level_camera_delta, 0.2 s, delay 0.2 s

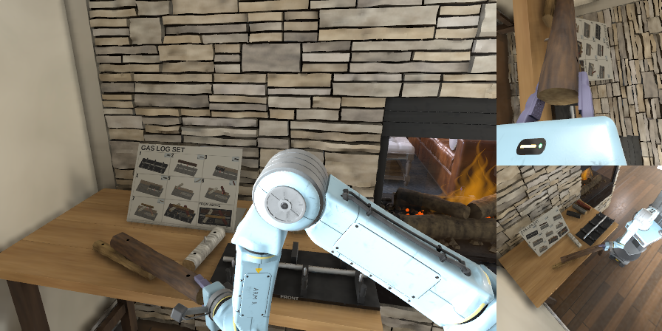R -122 519 653, -58 3 81, -3 -100 1, 47. Base. Camera 615, -1 33 94, 100 2 0

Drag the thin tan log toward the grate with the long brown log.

R542497475502502503490 B500500500
